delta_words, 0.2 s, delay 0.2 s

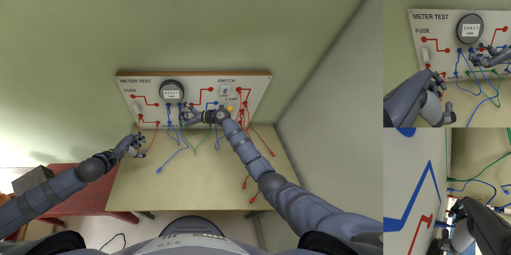R -59 495 512, -81 -27 52, -37 92 -10, 16, tips 17 26 107, 17 70 107, 7 44 73, -10 41 64, -21 40 57. L -199 537 318, 59 76 26, 20 18 -96, 16, tips 17 -25 106, 17 -69 108, 6 -43 75, -10 -40 66, -21 -39 60. Base. Head 0 52. Camera 694, 0 78 62, 100 0 0

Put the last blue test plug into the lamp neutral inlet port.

R right 36 down 3 near 45 tipaway 1 ccw 2 tipright 1 open 1t500498500i500500501m500500502r500500502l500500502 L right 13 down 35 near 21 tipnear 6 ccw 15 tipleft 3 close 1t500500500i499499500m499500501r500500500l500500499 B500500500 E500500
